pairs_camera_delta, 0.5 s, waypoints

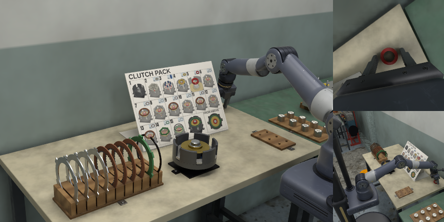R 245 -23 2019, -16 78 61, 92 -11 38, 64. Base. Camera 749, 5 -93 -38

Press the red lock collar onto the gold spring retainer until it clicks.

position x=-1 y=+2 z=+1 rotation rx=+0.0 ry=+0.0 rz=+0.0 grip=-40 | base forward=+0 left=+0 turn_left=+0.0
